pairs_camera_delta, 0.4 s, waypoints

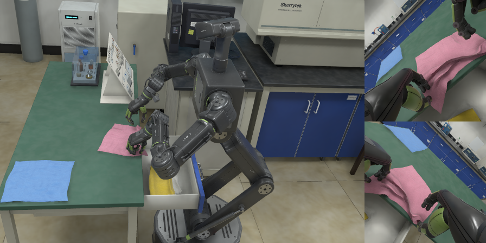R -228 -2 1897, -1 83 56, -97 13 -21, 36, tips 15 21 124, 24 72 125, 6 72 125, -10 40 66, -21 39 60. L -211 142 1768, -5 83 56, 100 3 3, 14, tips 15 -32 124, 23 -61 125, 6 -62 125, -10 -40 66, -21 -39 59. Base. Camera 1918, 9 -83 -55

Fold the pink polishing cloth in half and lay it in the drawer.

R: position x=-3 y=-11 z=-6 rotation rx=+0.3 ry=+0.3 rz=-0.4 grip=+4 thumb thumb_x=+1 thumb_y=-1 thumb_z=+0 index index_x=+0 index_y=+1 index_z=+0 middle middle_x=+0 middle_y=+2 middle_z=+0 ring ring_x=+0 ring_y=+0 ring_z=+1 little little_x=+0 little_y=+0 little_z=+0 | L: position x=+0 y=+2 z=+1 rotation rx=-0.1 ry=+0.1 rz=-0.2 grip=+1 thumb thumb_x=+0 thumb_y=+0 thumb_z=+0 index index_x=+0 index_y=-1 index_z=+0 middle middle_x=+0 middle_y=+0 middle_z=+1 ring ring_x=+0 ring_y=+0 ring_z=+0 little little_x=+0 little_y=+0 little_z=+0 | base forward=+0 left=+0 turn_left=+0.0
